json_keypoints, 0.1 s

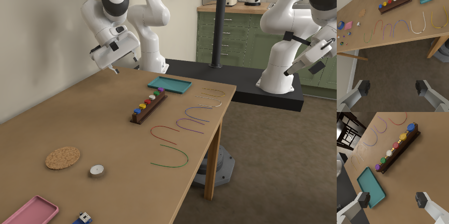R 495 -260 953, 13 62 -77, 62 -66 -42, 80. L 491 355 999, 30 -66 -69, -91 2 -41, 80. Camera 1285 251 1292, -78 -32 -53, -37 93 -2
{"right": {"points": [480.1, -334.6, 1046.0, 464.3, -227.1, 974.6, 526.7, -292.6, 932.1]}, "left": {"points": [454.9, 434.1, 1082.1, 445.4, 356.1, 978.6, 536.6, 354.5, 1019.7]}}

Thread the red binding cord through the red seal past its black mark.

{"left": {"points": [454.9, 434.1, 1082.1, 463.7, 355.8, 986.8, 518.3, 354.8, 1011.5]}}
